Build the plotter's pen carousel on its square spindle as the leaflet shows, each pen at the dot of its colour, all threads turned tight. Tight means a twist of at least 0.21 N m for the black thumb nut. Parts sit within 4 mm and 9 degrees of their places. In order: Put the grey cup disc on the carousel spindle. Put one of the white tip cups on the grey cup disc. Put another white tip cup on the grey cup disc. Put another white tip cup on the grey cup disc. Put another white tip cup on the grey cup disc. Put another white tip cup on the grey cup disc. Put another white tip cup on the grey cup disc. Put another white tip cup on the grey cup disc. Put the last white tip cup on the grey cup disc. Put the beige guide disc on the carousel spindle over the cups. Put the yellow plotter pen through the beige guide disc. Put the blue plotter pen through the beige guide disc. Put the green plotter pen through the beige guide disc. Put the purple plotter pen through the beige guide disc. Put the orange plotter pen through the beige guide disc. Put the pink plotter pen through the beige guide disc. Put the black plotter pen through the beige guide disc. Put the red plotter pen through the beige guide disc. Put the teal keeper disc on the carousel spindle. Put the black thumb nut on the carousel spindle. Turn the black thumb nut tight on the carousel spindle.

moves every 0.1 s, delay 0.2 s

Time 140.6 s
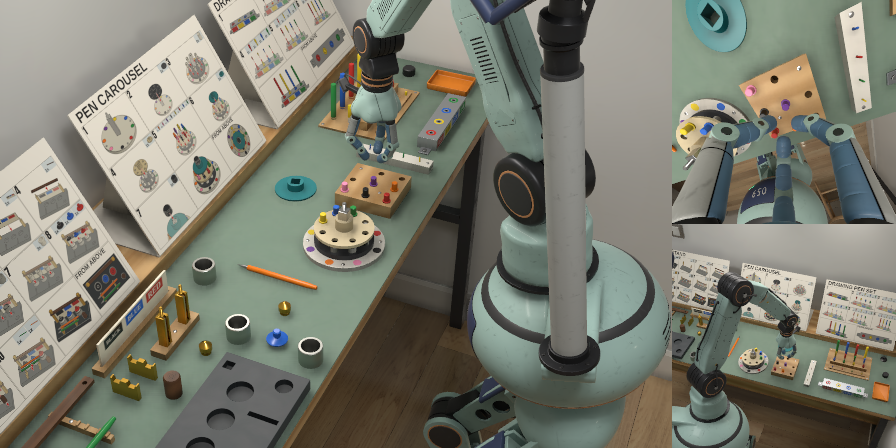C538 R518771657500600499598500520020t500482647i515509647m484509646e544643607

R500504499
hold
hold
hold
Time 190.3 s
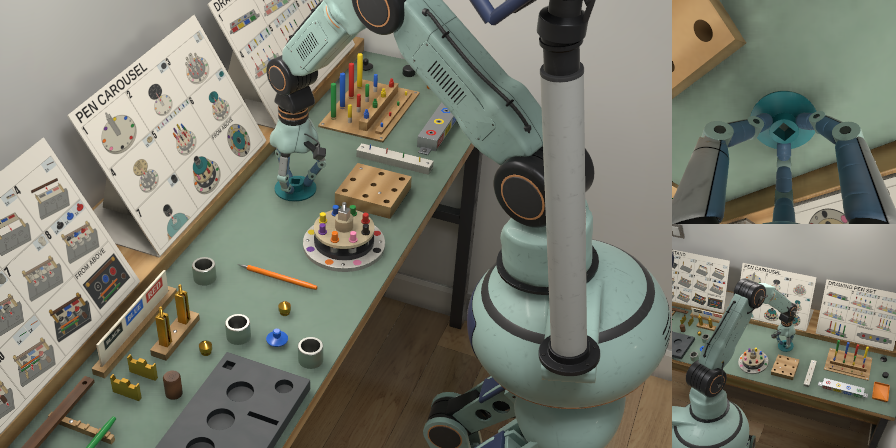C538 R478789663500600500400500490031t500477647i520512647m480511647e522666617

Rt500511496i487493494m513493494
hold
hold
R500491500t500509496
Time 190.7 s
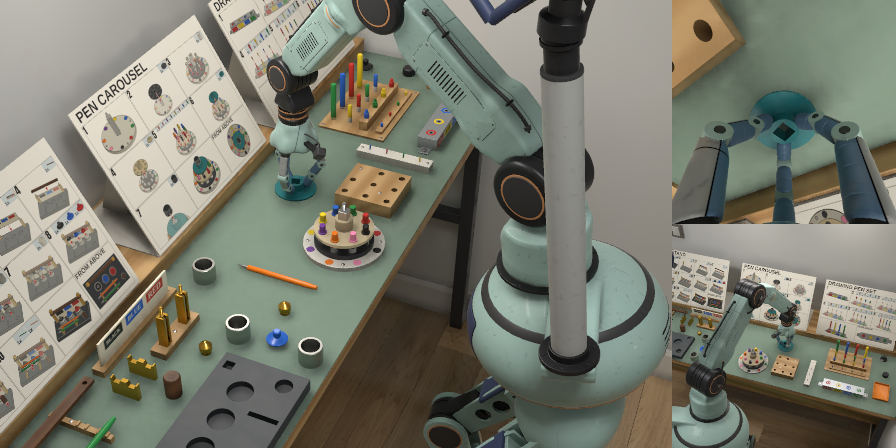C538 R478789663500600500400500490029t500477646i520511646m482511646e522666617

R500480500m512492494
R501469500
R501460499
R501454498
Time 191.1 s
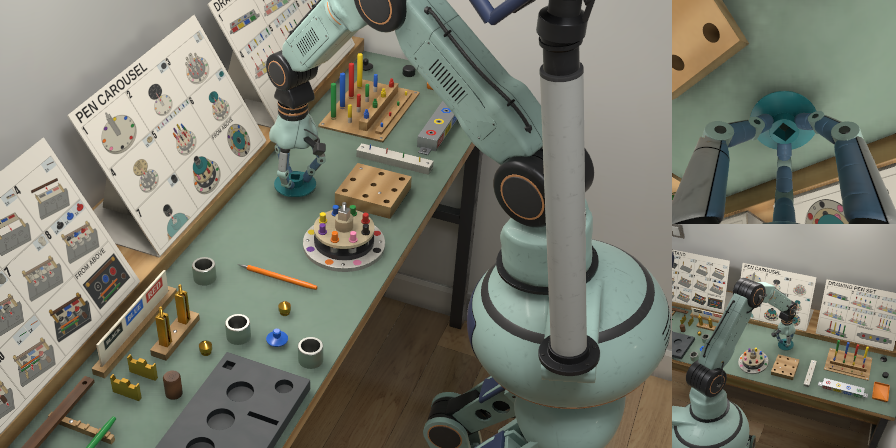C538 R478784663500600500400500490029t500478646i520511646m482511646e524661615

R503452495500502499500
R509458484500505499500
R515467471500506500500
R520479461499507500500
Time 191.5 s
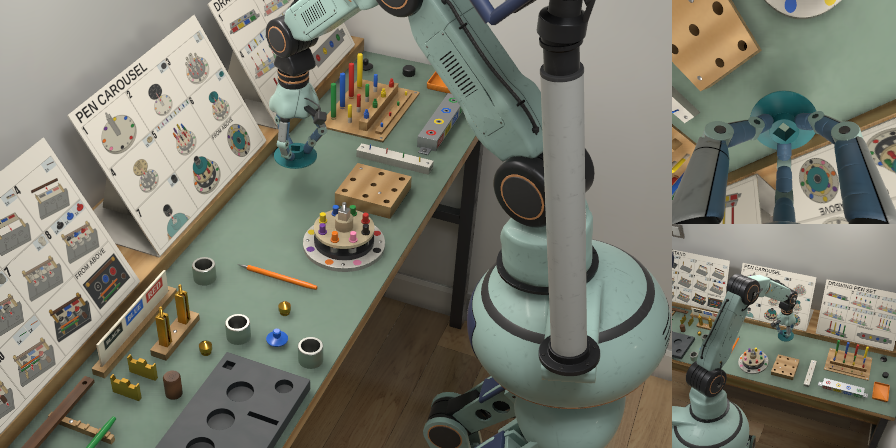C538 R479766662500600500400500491029t500477646i520511646m482511646e529654610

R523489456499508500500
R524496455499508500500i487494494m511492495
R524499455499508499500
R525501454500508499500
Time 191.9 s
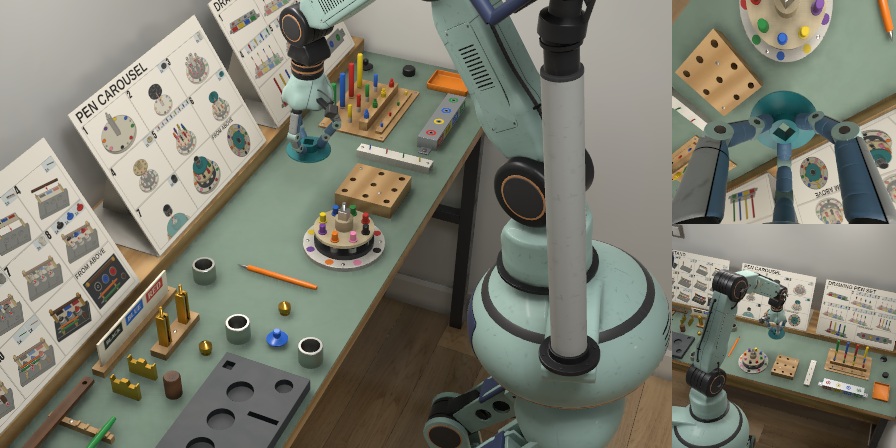C538 R488756645499600501400499503029t500477646i520511646m482511646e541639595

R524504456500507500500
R521507460499506500500
R517510467499506499500
R511514480499504499500
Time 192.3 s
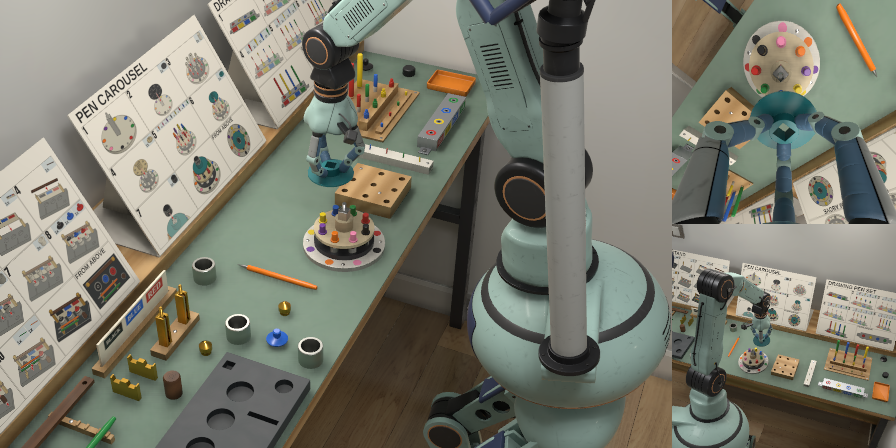C538 R498756627499600501401499514029t500478646i519511646m481511646e548634586

R504515492499502500500
R501510498
hold
hold
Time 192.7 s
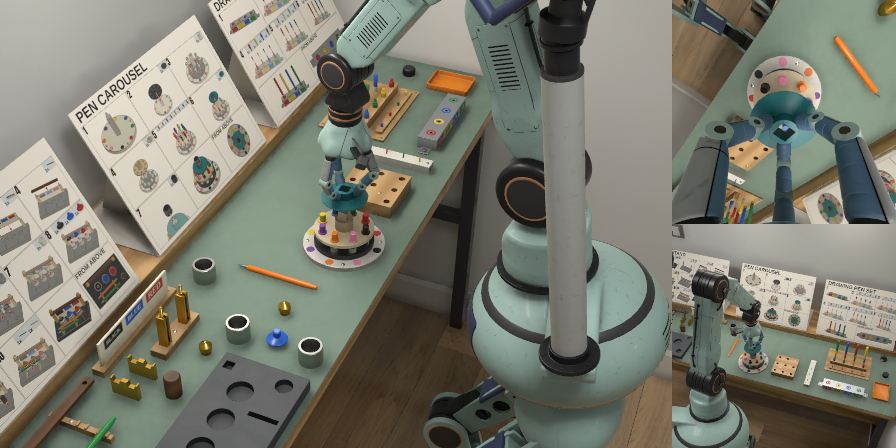C538 R503762618500600500402500520029t500478646i519511646m481511646e549633584

hold
hold
R499501501500501500500
R499503501500503499500
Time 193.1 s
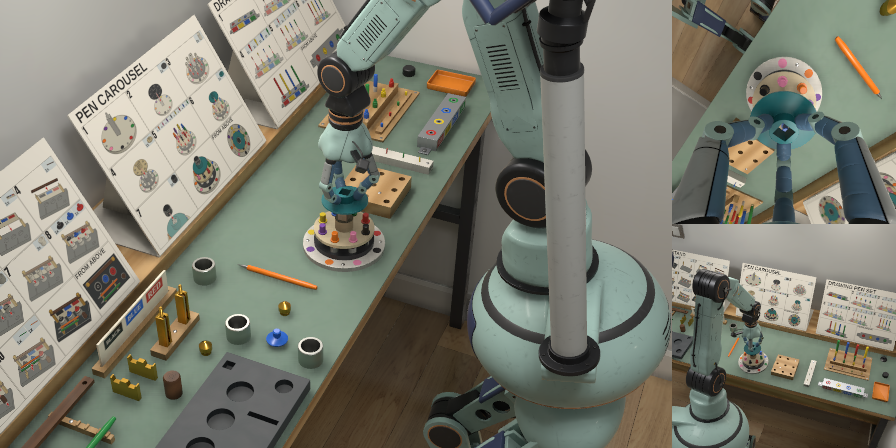C538 R503763618500600500402500520029t500478646i519511646m481511646e549633584

R500505501500503499500
R500506500
R500506500
R500505500
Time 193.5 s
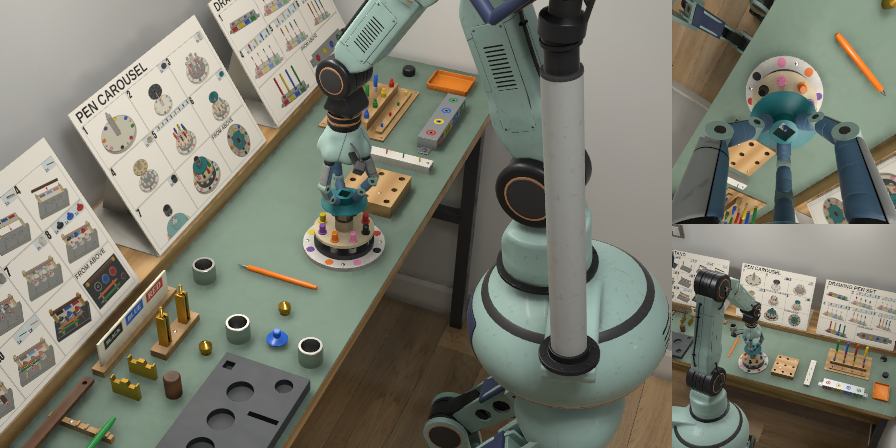C538 R503764618501600500403501523029t500478646i519511646m481511646e548634585

R500505500
R500505500
R500505500
R500505500
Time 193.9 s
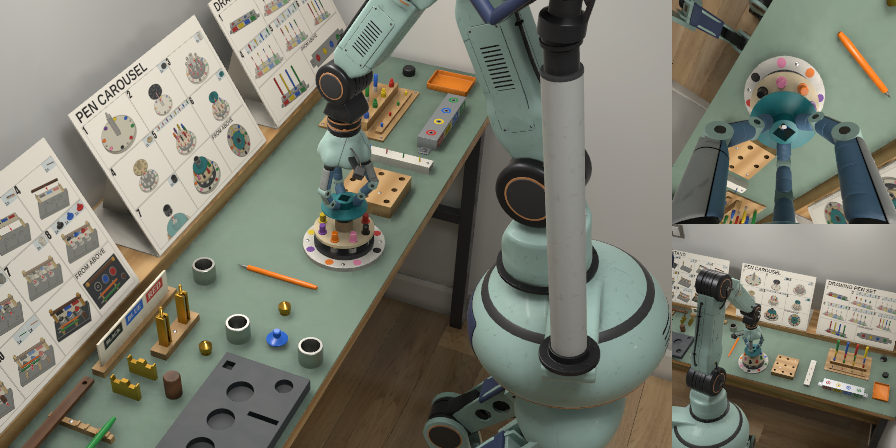C538 R503767618501600500403501523029t500478646i519511646m481511646e546635586

R500505500
R500505500
R500505500
R500505500
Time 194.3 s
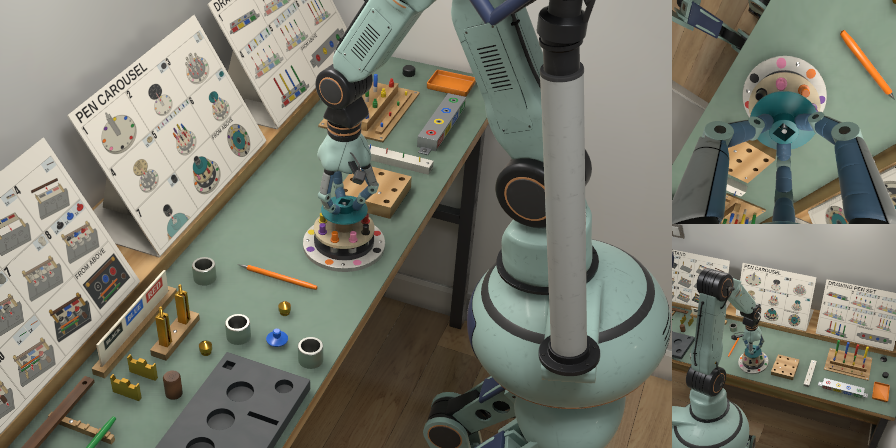C538 R503769618501600500403501523029t500478646i519511646m481511646e544636587

R500505500
R500506500
R500506500
R500505500
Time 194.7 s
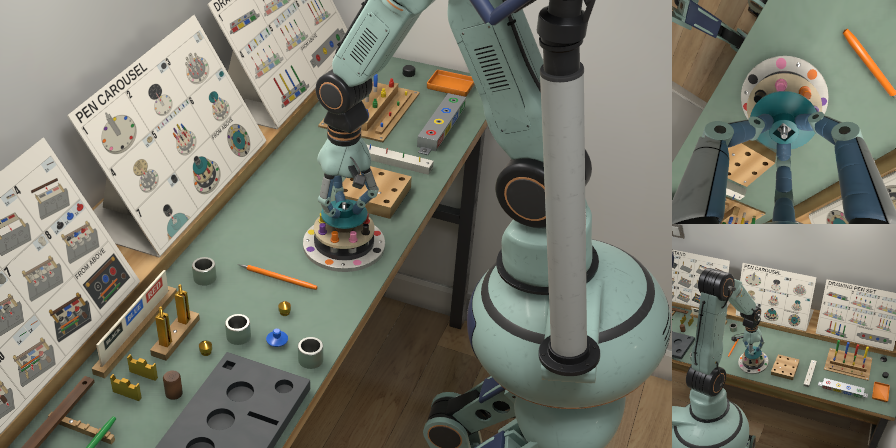C538 R503772618501600500403501523029t500478646i519511646m481511646e543637588

R500503500
R500502500
hold
hold
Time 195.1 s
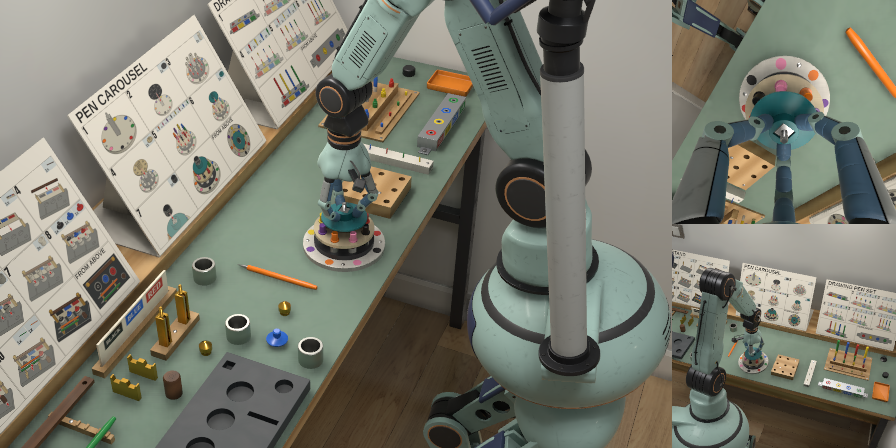C538 R503773618501600500403501523028t500478646i519511646m481511646e542637589

R500500500
hold
hold
Ri488492494
R500500500
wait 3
Rt500507497i492495496m509495496
Rt500502499i497498499m503498499
Rt500499500i501501500m499501500
Rt500497500i503502500m497502500
Rt500495500i504503500m494503500
Rt500493500i506503500m493504500
Rt500495500m495503500
hold
